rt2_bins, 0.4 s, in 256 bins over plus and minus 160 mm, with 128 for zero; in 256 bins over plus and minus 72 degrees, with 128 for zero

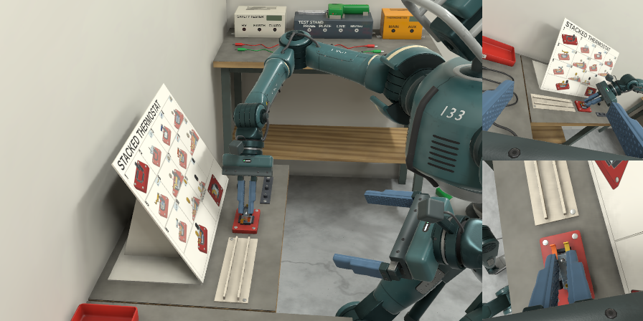R 461 -162 41, 19 46 -87, 93 -37 1, 11. L 414 292 269, 60 -77 -23, -67 -64 37, 110. Base. Camera 757 943 754, -22 -86 -46, -96 26 -2

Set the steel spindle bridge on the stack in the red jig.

0 128 128 128 128 128 128 195 128 128 128 128 128 128 0 128 128 128
